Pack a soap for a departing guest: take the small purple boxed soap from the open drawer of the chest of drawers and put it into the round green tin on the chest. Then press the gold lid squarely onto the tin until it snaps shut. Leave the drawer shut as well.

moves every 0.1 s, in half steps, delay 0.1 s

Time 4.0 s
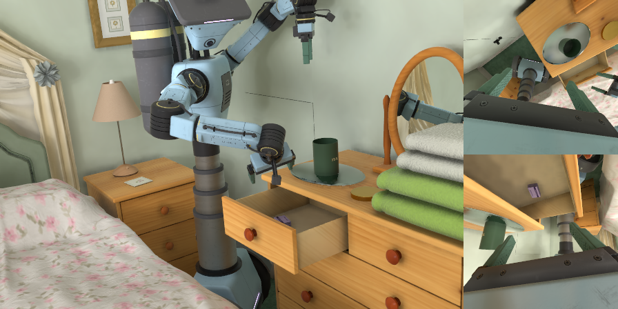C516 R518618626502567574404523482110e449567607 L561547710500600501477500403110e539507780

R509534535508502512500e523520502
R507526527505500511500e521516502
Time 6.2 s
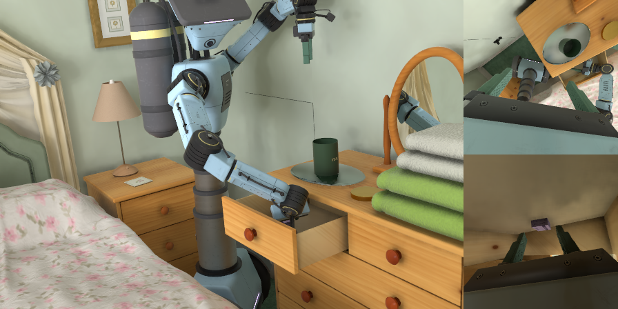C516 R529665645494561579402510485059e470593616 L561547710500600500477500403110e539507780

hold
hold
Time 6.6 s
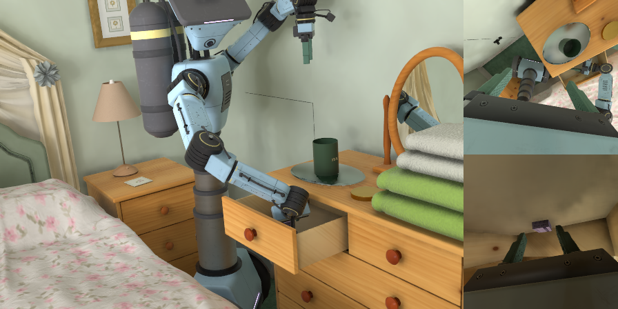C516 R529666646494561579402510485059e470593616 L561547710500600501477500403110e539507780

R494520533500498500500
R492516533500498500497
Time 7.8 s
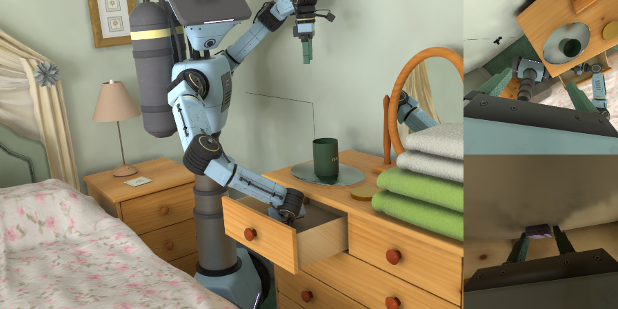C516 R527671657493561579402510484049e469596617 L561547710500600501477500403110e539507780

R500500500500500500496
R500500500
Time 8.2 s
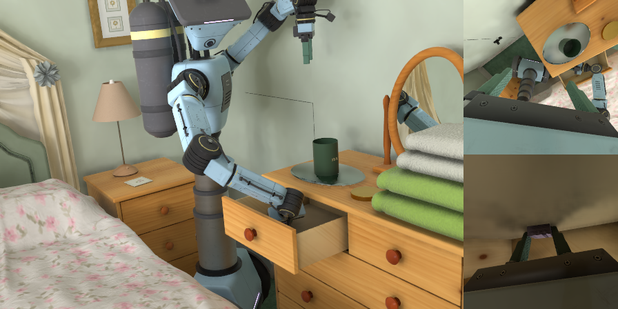C516 R527671657494561579402510484042e468596617 L561547710500600500477500403110e539507780

R500500500500500500496
hold
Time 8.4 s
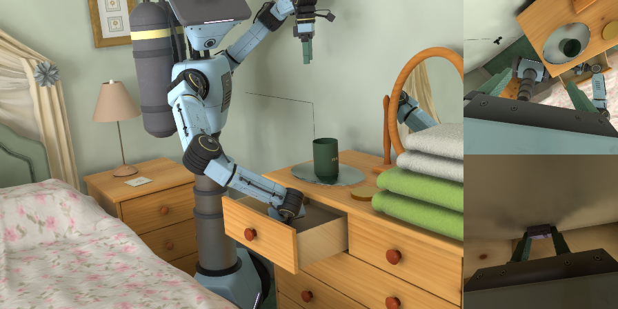C516 R527671657494561579402511484040e468596617 L561547710500600500477500403110e539507780

R500500500500500500496
hold
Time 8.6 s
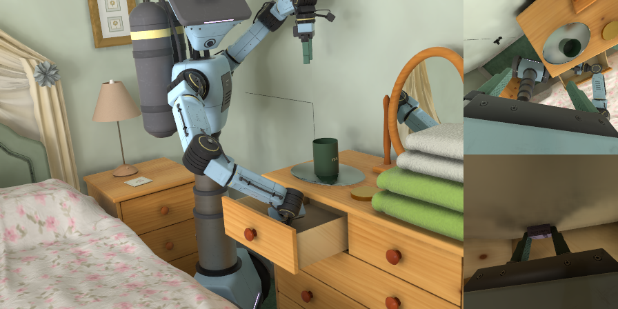C516 R527671657494561579402511484040e468596617 L561547710500600500477500403110e539507780

hold
R502494483 L495492514
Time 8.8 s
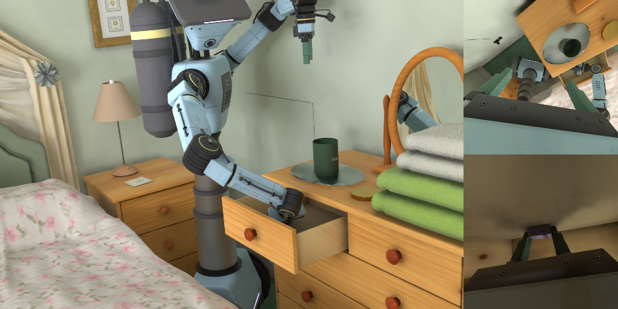C516 R527671657494561579402511484040e468596617 L561547710500600500477500403110e539507780

R503484464 L493484527
R501468450 L492480531
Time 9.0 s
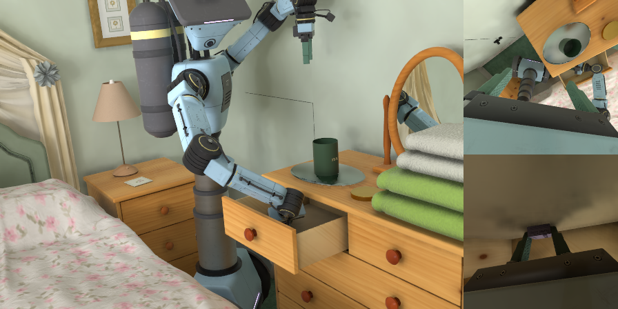C516 R527671657493561579402511484040e468596617 L561547710500600501477501403110e539506781

R498454447 L492486525
R491434451 L495492514
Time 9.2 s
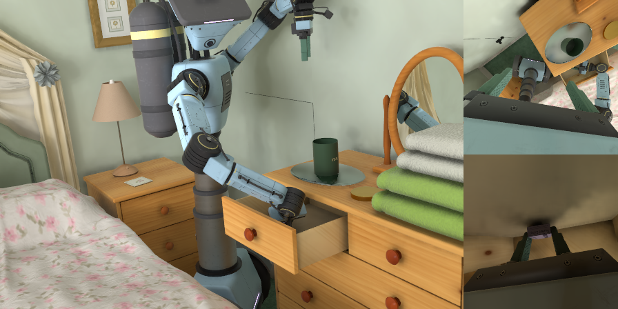C516 R527668650494562579402511484040e468594616 L560545714500600500477500403110e539505784

R484416463
R487402476498500501500
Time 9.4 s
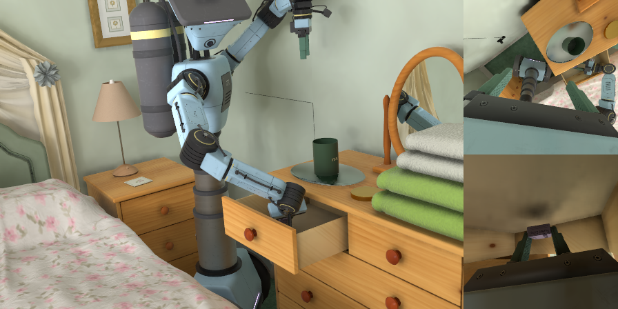C516 R526661645494562579402511484040e466590614 L560544716500600500477500403110e539504786

R493398489494500502500 L498500501
R498398494485500500500
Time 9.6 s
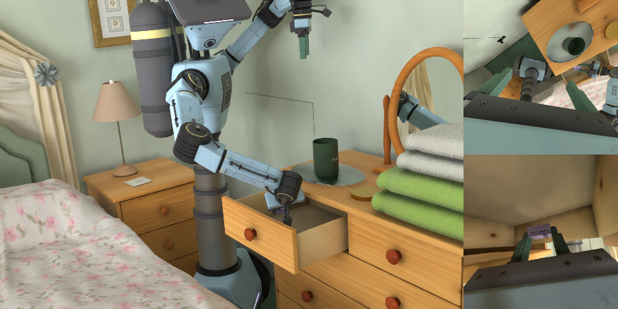C516 R525653642494562578402511484040e462584611 L560543716500600500477500403110e539504786

R501400498475502499500 L500500500
R511402503470502498500
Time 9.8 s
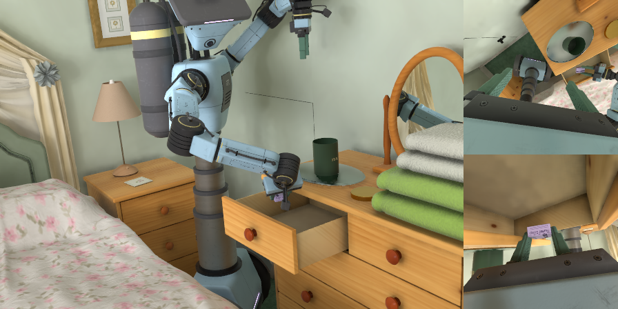C516 R524639641494566575402510483040e458577609 L560544716500600501477500403110e539504786

R522404511468502498500
R535412522469502500500e520474497
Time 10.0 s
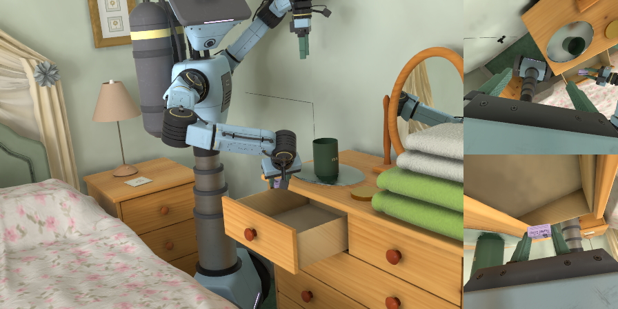C516 R525628642495575566402509483040e455571607 L559543716500600501477500403110e539504786

R543418530471502500500e539488500
R551420536470500498500
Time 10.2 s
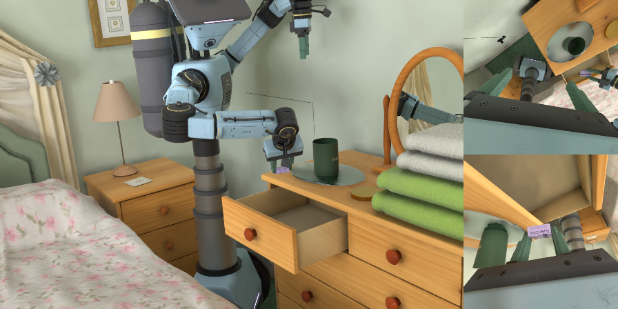C516 R527620643496581559402507483040e456568607 L560544716500600501477500403110e539504786

R554426537468500498500
R557428541468502498500
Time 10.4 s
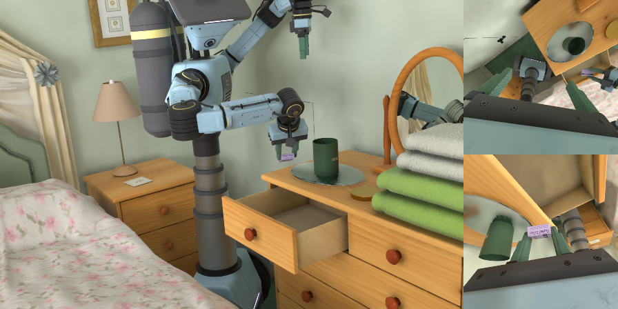C516 R532612647497587550402506483040e463568607 L560544716500600501477500403110e539504786

R560434544468502498500
R565446549468502498500
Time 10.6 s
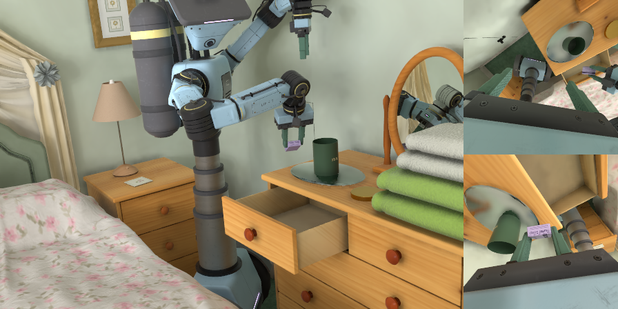C516 R540601652498593536402504483040e473568609 L560544716500600501477501403110e539504786

R570460553470502498500e609470541
R569478554473502499500e594458543
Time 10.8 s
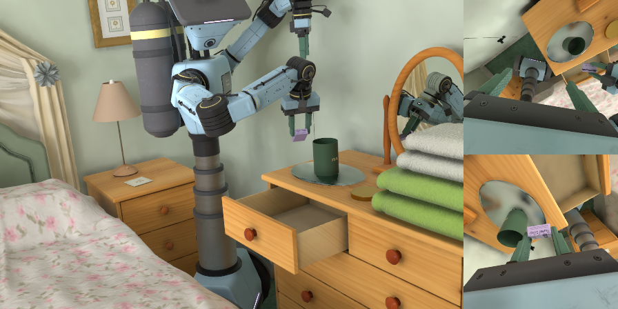C516 R545596656498596527402503483040e485567613 L560544716500600501477501403110e539504786

R564490551475502499500e583454546
R558502544477502498500e570462545
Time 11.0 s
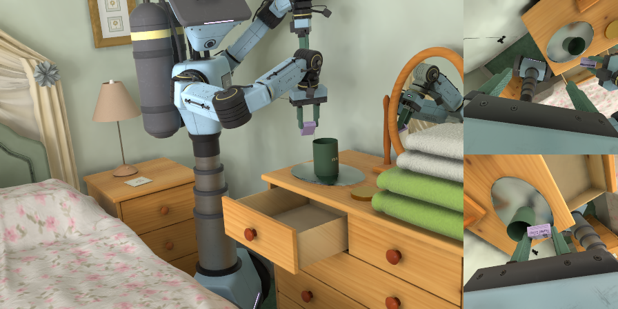C516 R554592663499599514401501484040e495562618 L560544716500600501477500403110e539505786

R549506536481500497500e555466541 Le503496503
R539508529489500499500e537478531
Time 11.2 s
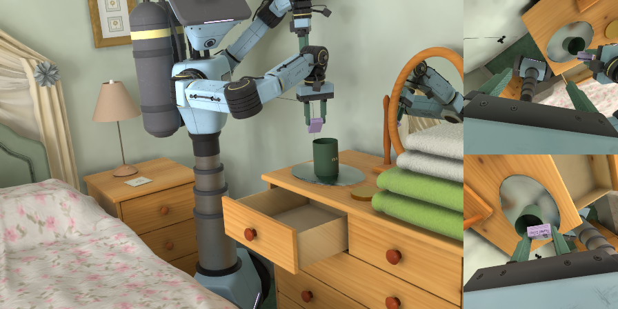C516 R559592667499600507401500484040e504558623 L560543716500600500477500403110e539504786

R529506523
R516504514
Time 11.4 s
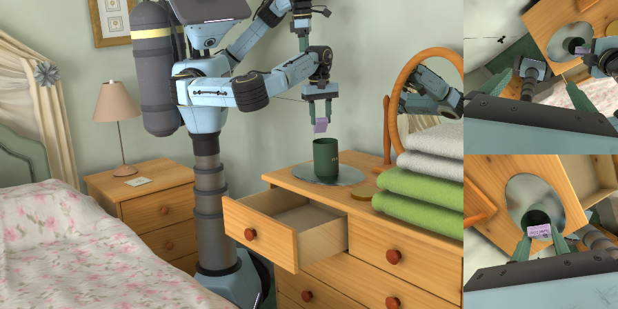C516 R565593672500600500401500484040e508555627 L560544716500600501477500403110e539504786

hold
hold
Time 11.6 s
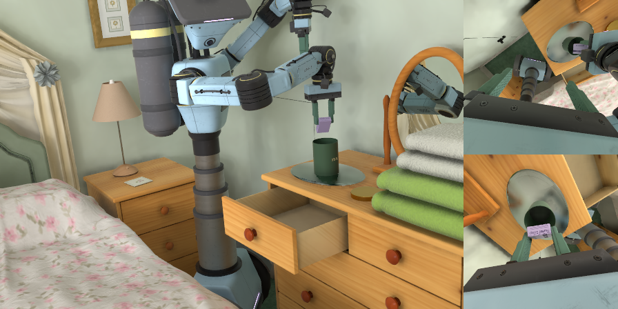C516 R567594673500600500401500485040e510555629 L560544716500600501477500403110e539504786

hold
R501506498500500500490
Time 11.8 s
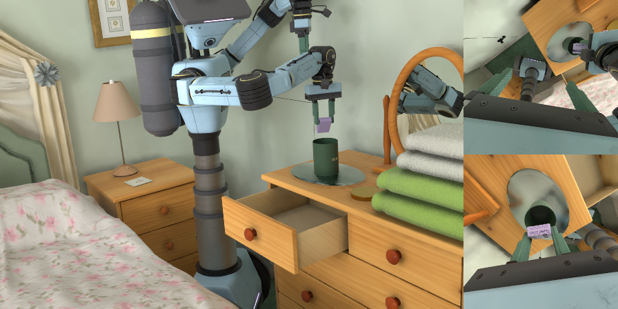C516 R568594674500600500401500485040e510555629 L560544716500600501477500403110e539504786

R501514496
R501518496
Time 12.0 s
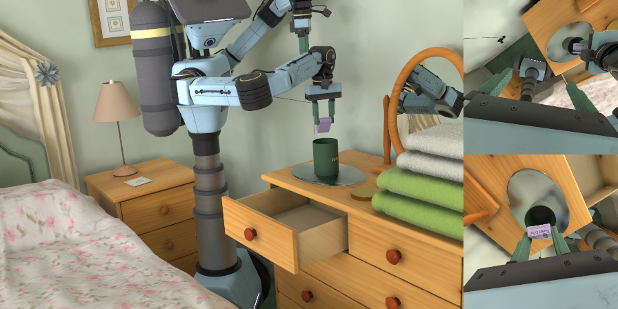C516 R568594673500600500401500485039e510555629 L560544716500600501477500403110e539504786

R499520498
R500522500
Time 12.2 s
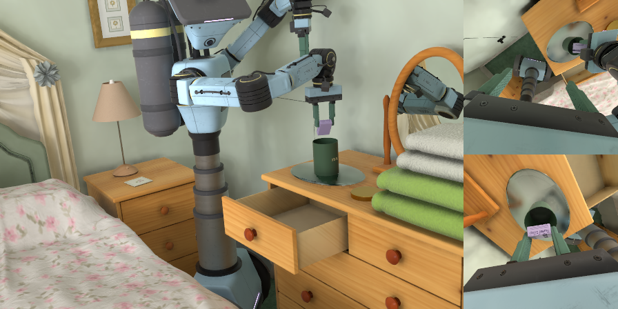C516 R568596673500600500401500485039e510556628 L560544716500600501477500403110e539504786

R500522500
R500524500
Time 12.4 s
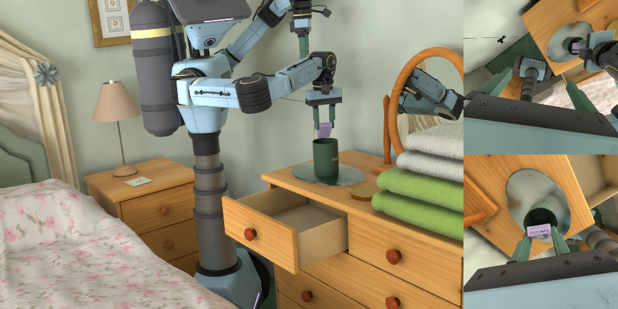C516 R568598673500600500401500485039e510558628 L560544716500600500477500403110e539504786

R500528500
R500534500
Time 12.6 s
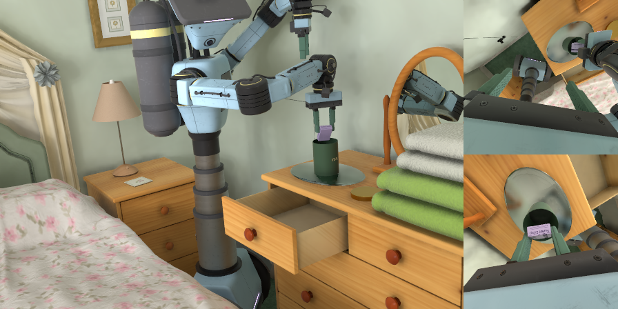C516 R568601673500600500401500485039e509559628 L560544716500600500477500403110e539504786

R500540500
R498544501
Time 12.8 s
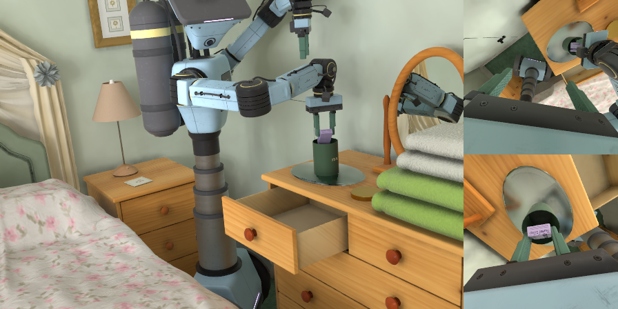C516 R568605673500600500401500485039e509561628 L560544716500600500477500403110e539504786

R500548500
R500562500
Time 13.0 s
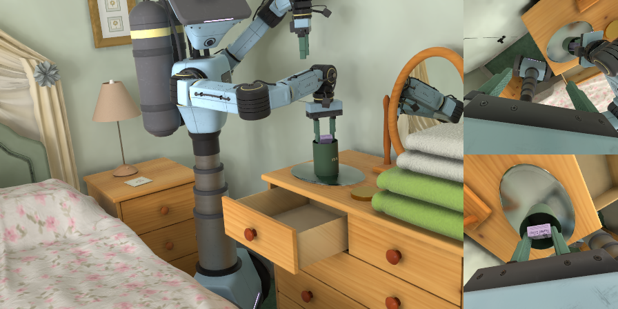C516 R568609673500600500401500485039e509563628 L560544716500600501477500403110e539504786

R500572500e496526499
R498558501
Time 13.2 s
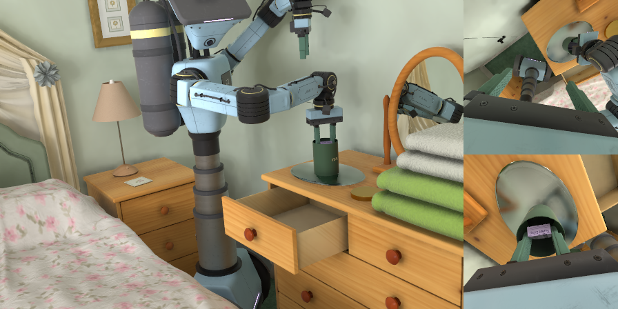C516 R568616673500600500401500485039e509566628 L560544716500600500477500403110e539504786

R500532500
R500516500
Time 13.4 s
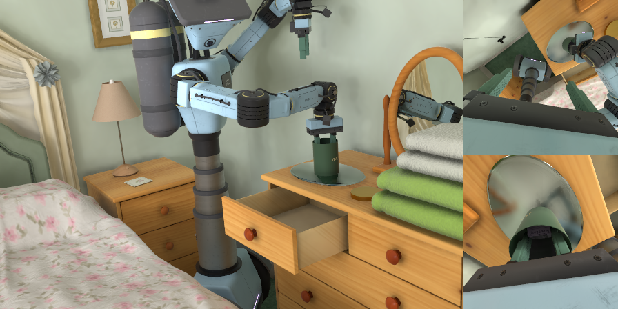C516 R568622673500600500401500485039e508568628 L560544716500600501477500403110e539504786

R501510502500500500510
R500504500500500500504
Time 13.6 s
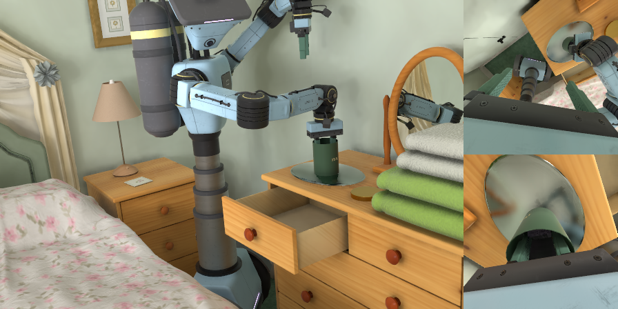C516 R568625673500600500401500485039e508569628 L560543716500600500477500403110e539504786

R500502500
hold
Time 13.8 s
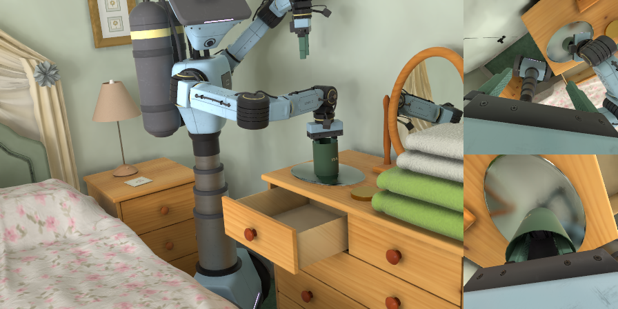C516 R568625673500600500401500485043e508570628 L560543716500600500477500403110e539504786

hold
hold
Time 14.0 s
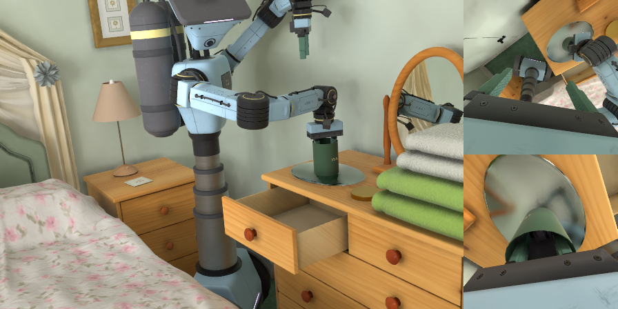C516 R568625673500600500401500485043e508570628 L560544716500600500477500403110e539504786

hold
R500478500500500500492
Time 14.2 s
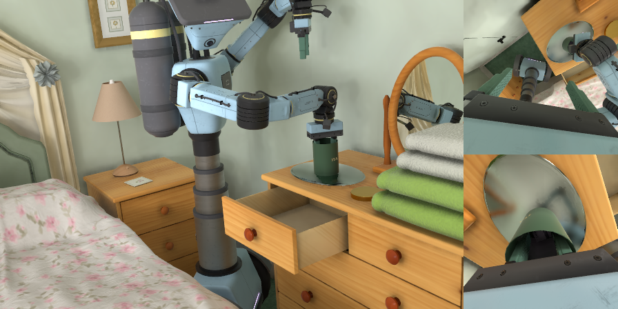C516 R568625673500600500401500485043e508570628 L560544716500600501477500403110e539504786

R500454500
R502430499
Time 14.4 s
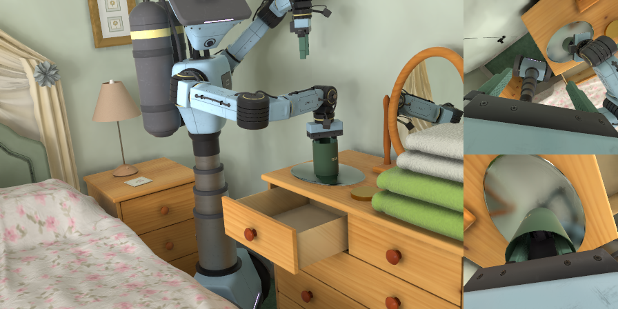C516 R568625673500600500401500485043e508569628 L560544716500600501477500403110e539504786

R501416498
R503408489
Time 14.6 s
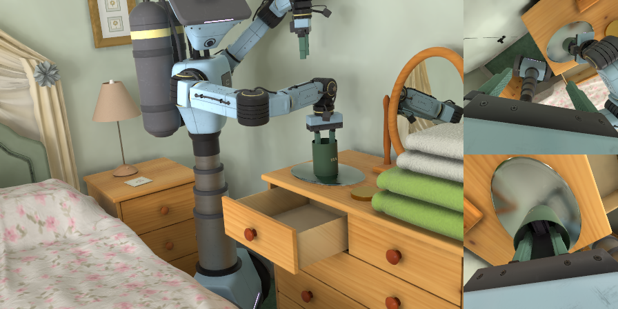C516 R568619673500600500401500485035e508566628 L560544716500600501477500403110e539504786

R508412475
R520442443
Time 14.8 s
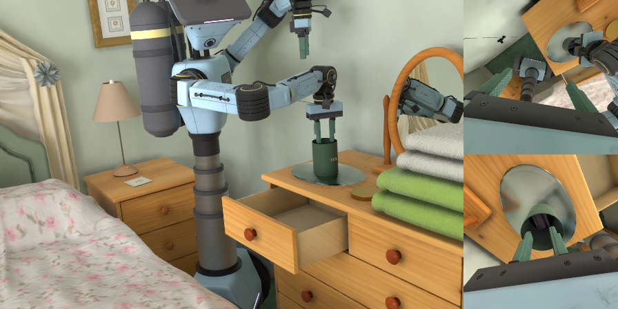C516 R568607672500600500401500485035e509562627 L560544716500600500477500403110e539504786

R528482414500500500522e486484485
R532506398e486494485
